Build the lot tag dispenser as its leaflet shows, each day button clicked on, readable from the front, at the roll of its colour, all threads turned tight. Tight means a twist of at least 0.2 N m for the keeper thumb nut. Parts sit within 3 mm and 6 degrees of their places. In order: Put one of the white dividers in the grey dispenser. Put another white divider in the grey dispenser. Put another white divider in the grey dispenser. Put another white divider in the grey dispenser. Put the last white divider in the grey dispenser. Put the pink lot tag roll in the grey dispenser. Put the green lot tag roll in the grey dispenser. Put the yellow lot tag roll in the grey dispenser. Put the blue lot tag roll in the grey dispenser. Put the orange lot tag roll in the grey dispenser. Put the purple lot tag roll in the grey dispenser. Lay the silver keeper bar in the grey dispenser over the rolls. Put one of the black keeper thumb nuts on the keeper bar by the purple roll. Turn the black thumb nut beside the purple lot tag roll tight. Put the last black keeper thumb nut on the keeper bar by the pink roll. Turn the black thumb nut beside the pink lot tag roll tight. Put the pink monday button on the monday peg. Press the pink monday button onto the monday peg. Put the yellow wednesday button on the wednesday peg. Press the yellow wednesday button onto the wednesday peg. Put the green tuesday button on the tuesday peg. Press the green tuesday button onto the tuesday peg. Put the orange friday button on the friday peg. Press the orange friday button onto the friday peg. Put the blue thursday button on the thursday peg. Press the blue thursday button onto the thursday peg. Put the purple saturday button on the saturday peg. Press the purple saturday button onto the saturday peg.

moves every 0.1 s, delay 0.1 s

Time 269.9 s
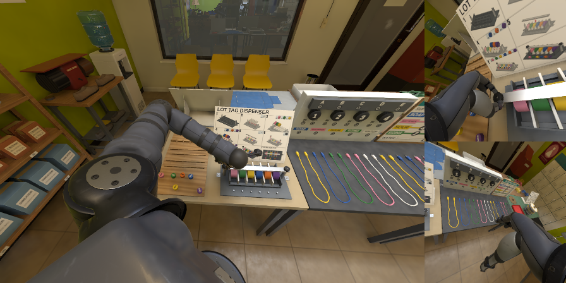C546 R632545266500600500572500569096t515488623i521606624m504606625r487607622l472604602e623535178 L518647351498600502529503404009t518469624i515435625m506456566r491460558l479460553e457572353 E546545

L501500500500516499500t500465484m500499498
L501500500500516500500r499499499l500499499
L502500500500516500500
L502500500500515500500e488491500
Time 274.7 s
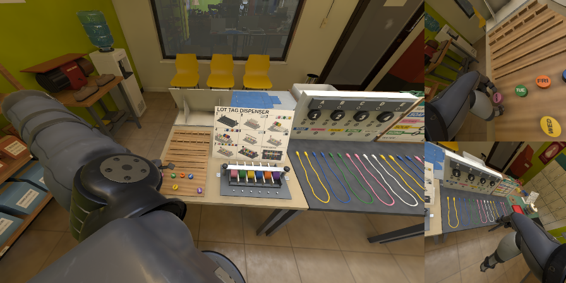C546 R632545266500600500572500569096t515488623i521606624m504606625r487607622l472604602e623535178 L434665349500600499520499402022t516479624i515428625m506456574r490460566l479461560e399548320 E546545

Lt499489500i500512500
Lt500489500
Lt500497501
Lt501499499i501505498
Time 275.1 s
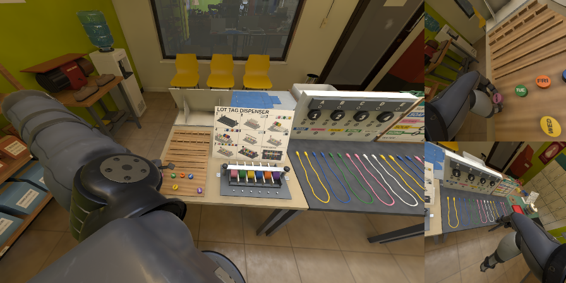C546 R632545266500600500572500569096t515488623i521606624m504606625r487607622l472604602e623535178 L434665349500600499520499402012t515472625i515435626m506456574r490460566l479461560e399548320 E546545

Lt501494498i502509497m500500498r500500497l500499498
Lt501491497i502510497m500500497l501500497
Lt501489497r500500497
L501493500t501489497m500500497r500500497l501500497
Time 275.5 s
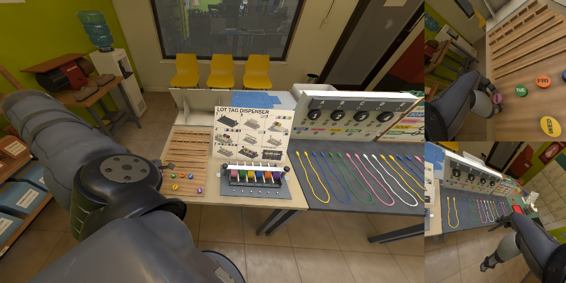C546 R632545266500600500572500569096t515488623i521606624m504606625r487607622l472604602e623535178 L434665349500600499520499402012t515473624i516437625m506456572r490460564l479461557e399548320 E546545

L504481500500501500500i501510497m500500497r500500497
L512475501500505500500m500500497r500500497l500500498
L525476502500512500500m500500497r500500497l500500498
L535483503501516500500
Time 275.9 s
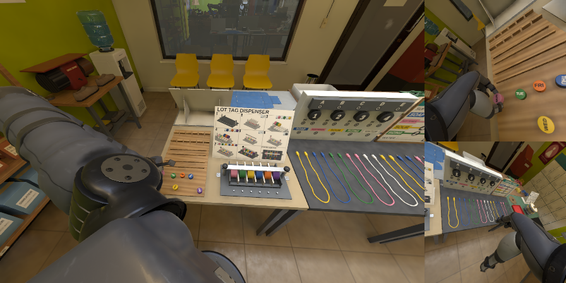C546 R632545266500600500572500569096t515488623i521606624m504606625r487607622l472604602e623535178 L438657349500600499515499401011t515472624i515437625m506456568r490460561l479461555e396544316 E546545

L539491503500517500500m500500497r500499497l500499498
L540496503500518500500
L539498503500518500500m500500497l500499498
L538497502500518500500
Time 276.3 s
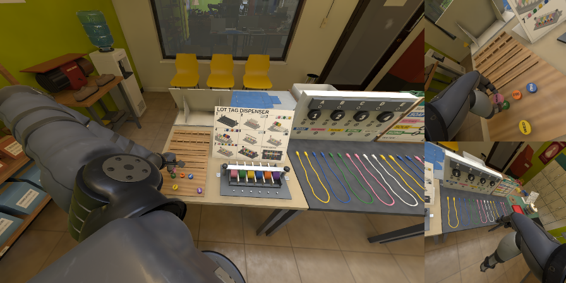C546 R632545266500600500572500569096t515488623i521606624m504606625r487607622l472604602e623535178 L454653350499600500489500401011t515472624i515437625m507456565r491459558l479460552e398544318 E546545

L539497500500518499500m500499498r499499499l500499499
L539497498500518499500
L539497497500518500500
L539497495500518500500r500498499
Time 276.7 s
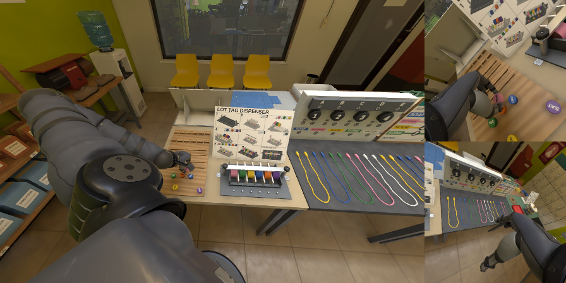C546 R632545266500600500572500569096t515488623i521606624m504606625r487607622l472604602e623535178 L471652350499600500463500407012t515472624i515437625m507455563r490458557l478459551e402549324 E546545

L540497493500518499500
L539497491500518499500
L539497489500518500500
L539497486500518500500
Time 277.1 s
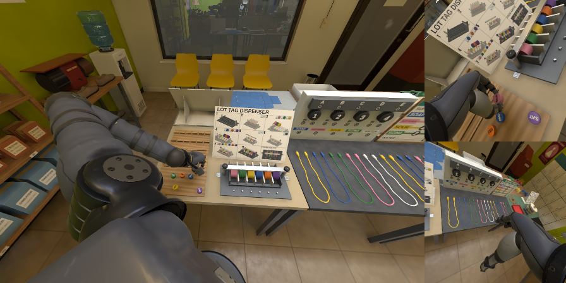C546 R632545266500600500572500569096t515488623i521606624m504606625r487607622l472604602e623535178 L488651347499600500440500420012t515472624i515437625m507455563r490457556l478459551e407554330 E546545

L540497484500518499500
L540497483500518499500
L539497481500517500500
L539497480500517500500
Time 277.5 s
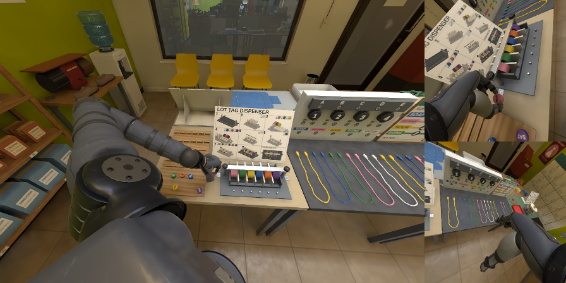C546 R632545266500600500572500569096t515488623i521606624m504606625r487607622l472604602e623535178 L505650340500600500421500439012t515472624i515437625m507455563r490457556l478459551e415561337 E546545

L540497480500518500500e528514517
L538501480500518500500e532513517
L536508481500517499500e534514515
L529517485500513499500
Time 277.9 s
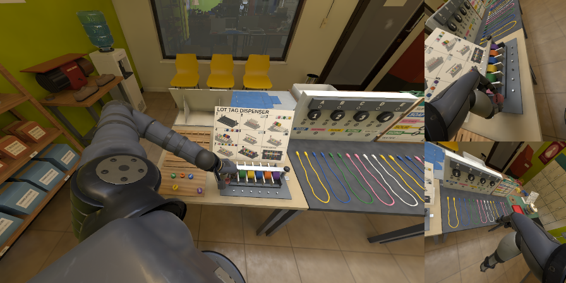C546 R632545266500600500572500569096t515488623i521606624m504606625r487607622l472604602e623535178 L521650331499600500408500462012t515472624i515437625m507455563r490457556l478459551e427567344 E546545

L518524491500508500500
L508526495
L502521498
L500512499
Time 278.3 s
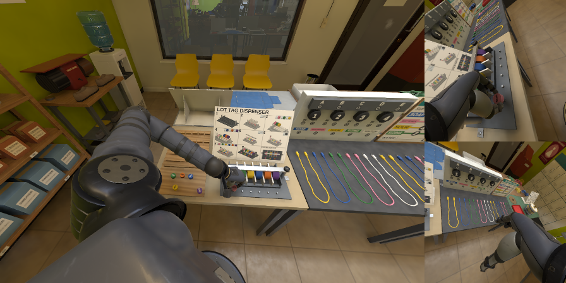C546 R632545266500600500572500569096t515488623i521606624m504606625r487607622l472604602e623535178 L528660327499600500404499471012t515472624i515437625m507455563r490457556l478459551e437575347 E546545

L499505500
hold
hold
hold
Lt500490498l501501501
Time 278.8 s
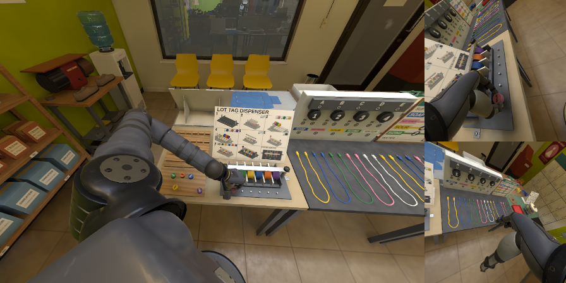C546 R632545266500600500572500569096t515488623i521606624m504606625r487607622l472604602e623535178 L528662327500600500404500471012t515472624i515437625m507455563r490457556l478459551e438577347 E546545

L500500500500501500500
hold
L500499500500500500500l501501501
hold
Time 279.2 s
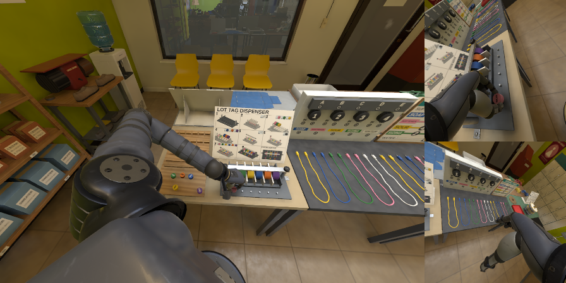C546 R632545266500600500572500569096t515488623i521606624m504606625r487607622l472604602e623535178 L528662327500600500404500472012t515473624i515437625m507455563r490457556l479460552e438576347 E546545

hold
L500500500
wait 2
L500501500
L501503499
L501504499
L500504499
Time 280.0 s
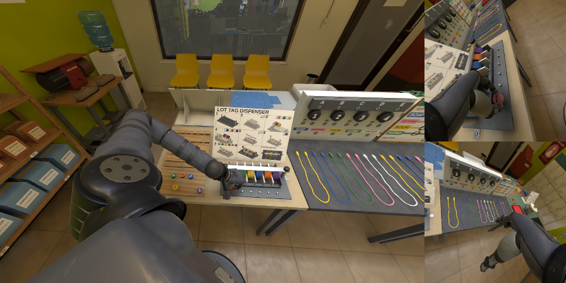C546 R632545266500600500572500569096t515488623i521606624m504606625r487607622l472604602e623535178 L528662327500600500404500472012t515473624i515437625m507455563r490457556l479460552e438577347 E546545

L500504500
L500505500
L500504500
hold
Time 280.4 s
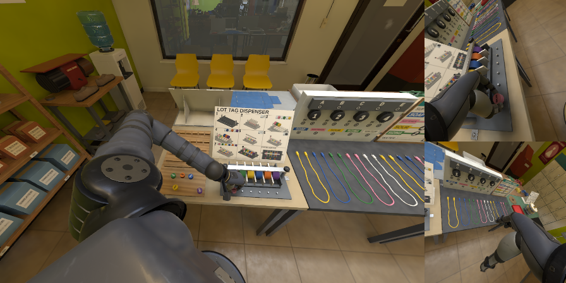C546 R632545266500600500572500569096t515488623i521606624m504606625r487607622l472604602e623535178 L528664327500600500404500472012t515473624i515437625m507455563r490457556l479460552e439578347 E546545

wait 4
Lt501495499i501505499l500500501
L500500500t500501500i500501500l500500501
Lt500502500i500499500l501500500
Lt500503500i500497500l501500500
Lt500503500i500496500
Lt500504500i500496500
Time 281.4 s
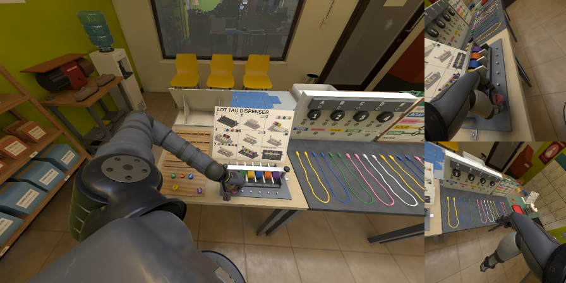C546 R632545266500600500572500569096t515488623i521606624m504606625r487607622l472604602e623535178 L528665327500600500404500472015t514475624i515435626m507455563r490457556l479460552e439578347 E546545

Lt501501500i500496500m500501504r500502503l500500502
Lm500500506r500501503
Lm500500506r500502507l500500504
Lm500500506
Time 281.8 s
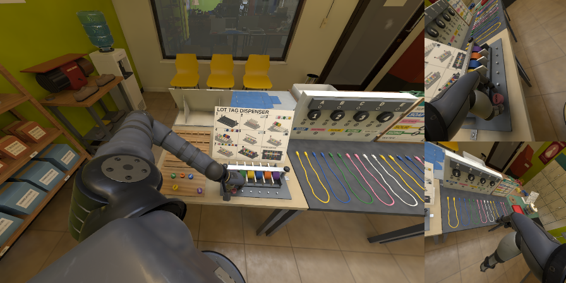C546 R632545266500600500572500569096t515488623i521606624m504606625r487607622l472604602e623535178 L528665327500600500404500472020t515477624i515430626m507456566r490458558l479461554e439578347 E546545

Lm500501505r500500504
Lm500500502r500500502l500500502
L500496500m500500502r500500502
L500491500l500500502
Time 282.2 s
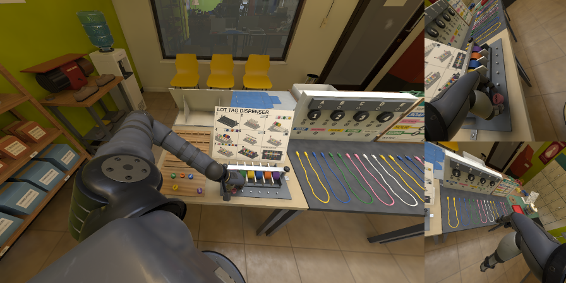C546 R632545266500600500572500569096t515488623i521606624m504606625r487607622l472604602e623535178 L528665327500600500404500472019t515477624i516430626m507456572r490459564l479461557e439578347 E546545

L499489500
L497490499m500500501r500501501
L491493498
L483497497
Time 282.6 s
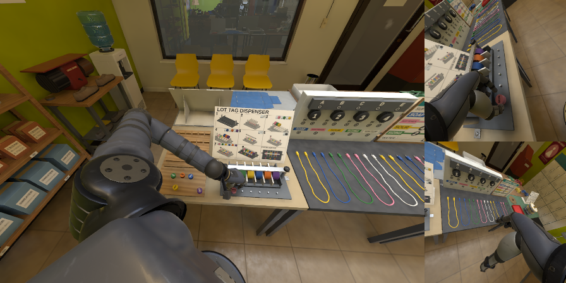C546 R632545266500600500572500569096t515488623i521606624m504606625r487607622l472604602e623535178 L528661327500600500404500472019t515477624i516430626m507456574r490459565l478461559e437576347 E546545

L483501498
L491503499
L498504500
L500506500
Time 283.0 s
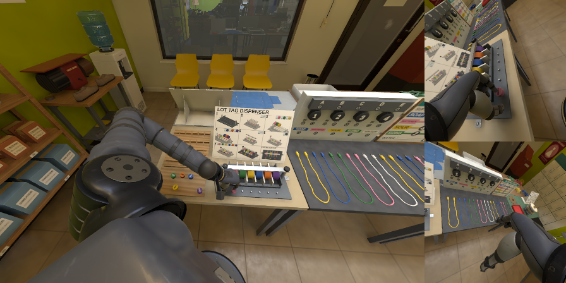C546 R632545266500600500572500569096t515488623i521606624m504606625r487607622l472604602e623535178 L523661326500600500404500472019t515477624i516430626m507456574r490460566l478461559e433574345 E546545

L500507500
L500507500
L499507500i499499500
hold
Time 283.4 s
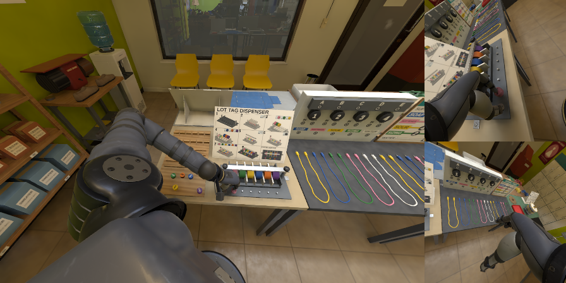C546 R632545266500600500572500569096t515488623i521606624m504606625r487607622l472604602e623535179 L523662327501600501404501472019t515477624i516431625m507456574r490460566l478461559e433575345 E546545

Li499497500
L498506500i500497501
hold
L494500501499499502500t500502500i500494501
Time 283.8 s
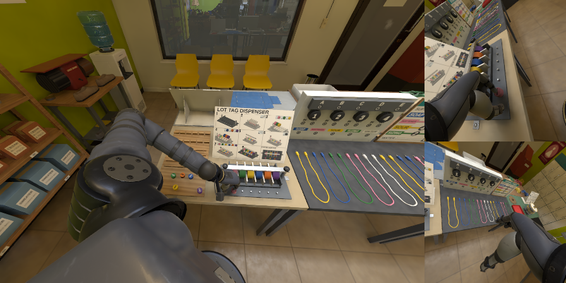C546 R632545266500600500572500569096t515488623i521606624m504606625r487607622l472604602e623535178 L523662327501600501404501472018t515477624i515431624m507456574r490460566l478461559e433576345 E546545

L487491502499497502500
L475486506500493501500i500496500
L461489509500488500500i500501500
L451495511500485500500
